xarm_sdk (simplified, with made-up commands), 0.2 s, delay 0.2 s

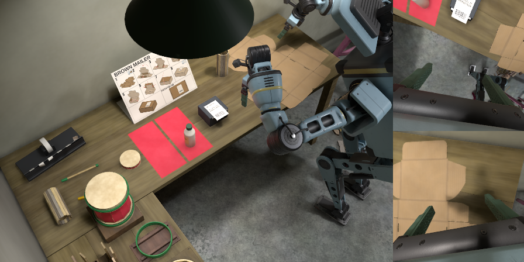R 658 -141 114, 39 10 -91, 24 -97 -1, 110. L 411 435 288, 0 0 -100, 0 -100 0, 110. Base. Camera -199 1354 1531, 42 -41 -81, -73 -69 -3
right.set_servo_cartesian([657.7, -141.0, 113.6, -179.4, -23.9, 13.5])
right.set_gripper_position(850)
left.set_servo_cartesian([410.6, 435.3, 287.9, 180.0, 0.1, 0.1])
left.set_gripper_position(850)
base.move(0.0, 0.0, 0.0)

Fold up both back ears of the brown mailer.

right.set_servo_cartesian([629.7, -169.2, 103.6, -179.5, -12.3, 3.2])
left.set_servo_cartesian([410.3, 435.1, 287.8, 180.0, 0.1, 0.1])
base.move(0.0, 0.2, 0.0)
